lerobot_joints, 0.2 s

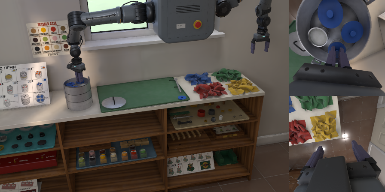R joints 14 123 -70 115 -31 12 96, 167 -625 1124, 0 0 -100, 0 -100 0, 94. L joints 73 87 -108 86 -55 2 43, 313 625 1010, 0 -1 -100, 73 69 0, 14. Torso joints 638. Base. Camera -1623 566 1822, 87 -17 -45, -22 -98 -4
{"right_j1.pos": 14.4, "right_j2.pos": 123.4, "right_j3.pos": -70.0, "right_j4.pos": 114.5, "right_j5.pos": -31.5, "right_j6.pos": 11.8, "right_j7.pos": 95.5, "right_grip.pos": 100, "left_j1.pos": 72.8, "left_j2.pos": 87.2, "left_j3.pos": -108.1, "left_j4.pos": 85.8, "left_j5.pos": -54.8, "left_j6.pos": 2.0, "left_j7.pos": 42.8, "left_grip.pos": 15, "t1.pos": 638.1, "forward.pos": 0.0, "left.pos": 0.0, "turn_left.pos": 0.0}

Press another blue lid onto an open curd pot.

{"right_j1.pos": 14.4, "right_j2.pos": 123.7, "right_j3.pos": -69.9, "right_j4.pos": 114.4, "right_j5.pos": -31.5, "right_j6.pos": 12.1, "right_j7.pos": 95.4, "right_grip.pos": 100, "left_j1.pos": 72.1, "left_j2.pos": 86.6, "left_j3.pos": -108.6, "left_j4.pos": 85.6, "left_j5.pos": -53.8, "left_j6.pos": 1.9, "left_j7.pos": 43.1, "left_grip.pos": 0, "t1.pos": 637.0, "forward.pos": 0.0, "left.pos": 0.2, "turn_left.pos": 0.0}
